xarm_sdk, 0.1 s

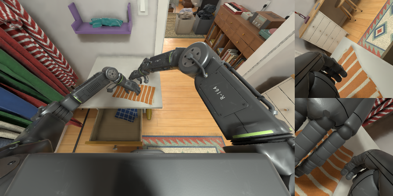R 603 82 876, 17 -4 -98, 17 99 -1, 50, tips 13 8 104, 17 70 105, 4 71 105, -10 71 102, -23 73 92. L 504 99 877, 15 -2 -99, 17 99 0, 50, tips 13 -8 104, 17 -70 105, 3 -71 105, -11 -71 102, -23 -73 91. Base. Head 0 57. Camera 124 2 1415, 54 0 -84, 0 -100 0
right.set_servo_cartesian([603.2, 81.5, 876.0, -179.6, 10.0, 170.4])
right.set_gripper_position(526)
right.move_thumb(12.5, 8.1, 104.4)
right.move_index(17.3, 70.3, 105.1)
right.move_middle(3.8, 70.8, 105.5)
right.move_ring(-10.3, 70.7, 101.9)
right.move_little(-23.2, 72.8, 91.9)
left.set_servo_cartesian([504.4, 98.6, 877.1, 179.9, 8.7, 170.3])
left.set_gripper_position(528)
left.move_thumb(12.7, -7.9, 104.3)
left.move_index(17.3, -70.4, 105.0)
left.move_middle(3.1, -70.7, 105.3)
left.move_ring(-10.7, -70.8, 102.0)
left.move_little(-23.4, -73.1, 91.4)
base.move(0.0, 0.0, 0.0)
head.move(0.1, 57.3)

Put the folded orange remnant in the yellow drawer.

right.set_servo_cartesian([602.4, 85.6, 855.3, -180.0, 9.9, 170.3])
right.set_gripper_position(528)
right.move_thumb(12.1, 8.0, 104.4)
right.move_index(17.3, 70.5, 105.1)
right.move_middle(3.8, 71.0, 105.5)
right.move_ring(-10.3, 70.9, 101.9)
right.move_little(-23.1, 72.8, 91.9)
left.set_servo_cartesian([503.5, 102.5, 855.6, 179.9, 9.1, 170.2])
left.set_gripper_position(531)
left.move_thumb(12.8, -7.7, 104.3)
left.move_index(17.2, -70.6, 105.0)
left.move_middle(3.2, -70.8, 105.3)
left.move_ring(-10.7, -70.9, 102.0)
left.move_little(-23.3, -73.2, 91.4)
